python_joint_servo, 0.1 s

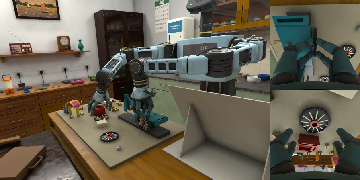R joints 92 46 -112 79 -105 85 -142, 541 -374 66, 0 -40 -91, 100 -2 0, 99, tips 18 -58 131, 19 58 131, -19 58 131, -19 -58 131. L joints 83 3 -87 69 -95 91 63, 488 -44 111, -4 1 -100, 100 -5 -4, 2, tips 19 9 131, 19 -10 131, -19 -9 131, -19 9 131. Torso joints 711. Base. Camera 969 525 404, -60 -77 -23, -78 62 -6
right.servo_j([1.611, 0.798, -1.948, 1.387, -1.825, 1.475, -2.477])
right.gripper.move(0.099)
right.move_thumb(0.018, -0.058, 0.131)
right.move_index(0.019, 0.058, 0.131)
right.move_middle(-0.019, 0.058, 0.131)
right.move_ring(-0.019, -0.058, 0.131)
left.servo_j([1.452, 0.052, -1.525, 1.206, -1.667, 1.584, 1.100])
left.gripper.move(0.002)
left.move_thumb(0.019, 0.009, 0.131)
left.move_index(0.019, -0.010, 0.131)
left.move_middle(-0.019, -0.009, 0.131)
left.move_ring(-0.019, 0.009, 0.131)
torso.move(0.711)
base.move(0.000, 0.000, 0.000)

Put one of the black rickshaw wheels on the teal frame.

right.move_middle(-0.019, 0.057, 0.131)
right.move_ring(-0.019, -0.057, 0.131)
left.gripper.move(0.003)
left.move_thumb(0.019, 0.011, 0.131)
left.move_index(0.019, -0.012, 0.131)
left.move_middle(-0.019, -0.011, 0.131)
left.move_ring(-0.019, 0.011, 0.131)
